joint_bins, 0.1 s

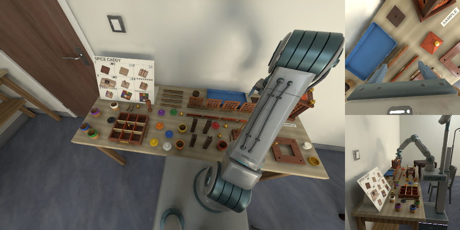R joints 15 35 -16 94 10 45 6, 565 -259 168, 9 -8 -99, -66 -75 0, 86. Torso joints 559. Base. Head 9 56. Camera -6 162 738, 55 9 -83, 16 -99 0

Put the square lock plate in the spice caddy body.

137 139 136 111 127 131 108 200 128 128 128 128 128 128
